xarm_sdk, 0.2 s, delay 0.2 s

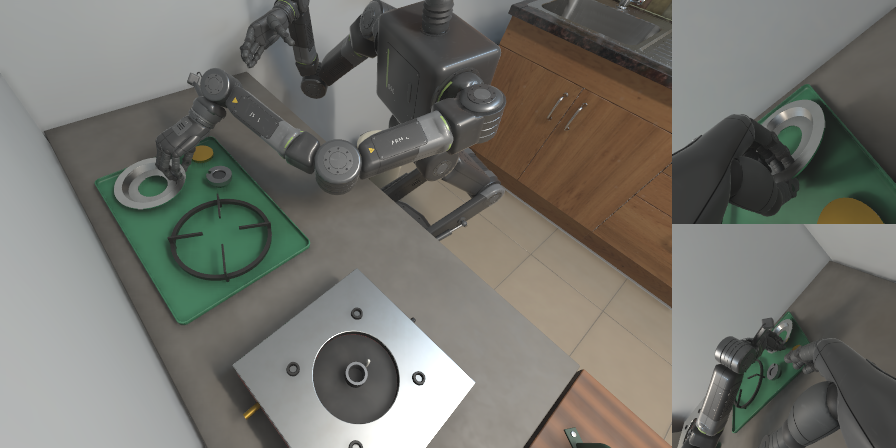R 409 -183 1022, 14 98 -16, 94 -18 -29, 96, tips 15 -12 123, 21 106 124, 4 106 125, -13 107 122, -28 104 102. L 692 -8 851, 18 5 -98, -95 -27 -18, 10, tips 16 -34 123, 21 -59 125, 5 -59 124, -13 -65 121, -28 -57 109. Camera 641 678 1456, -31 -53 -79, -91 40 10
right.set_servo_cartesian([409.2, -182.6, 1021.9, -119.2, -70.6, 19.9])
right.set_gripper_position(850)
right.move_thumb(14.9, -12.0, 123.1)
right.move_index(21.1, 105.6, 124.2)
right.move_middle(3.9, 106.3, 125.3)
right.move_ring(-12.6, 106.7, 121.6)
right.move_little(-28.2, 104.3, 102.2)
left.set_servo_cartesian([691.7, -7.7, 850.5, -169.4, 0.1, -74.1])
left.set_gripper_position(91)
left.move_thumb(15.5, -33.8, 123.4)
left.move_index(21.0, -58.7, 125.1)
left.move_middle(4.6, -59.5, 124.4)
left.move_ring(-12.6, -64.7, 120.9)
left.move_little(-27.8, -56.5, 109.3)

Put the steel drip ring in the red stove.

right.set_servo_cartesian([409.3, -182.5, 1021.9, -119.3, -70.6, 19.7])
left.set_servo_cartesian([695.8, -6.1, 873.7, -161.5, 0.2, -73.9])
left.set_gripper_position(0)
left.move_thumb(18.4, -60.0, 112.3)
left.move_index(20.0, -42.4, 118.6)
left.move_middle(4.7, -50.9, 121.2)
left.move_ring(-12.1, -62.0, 120.0)
left.move_little(-27.6, -57.2, 109.3)
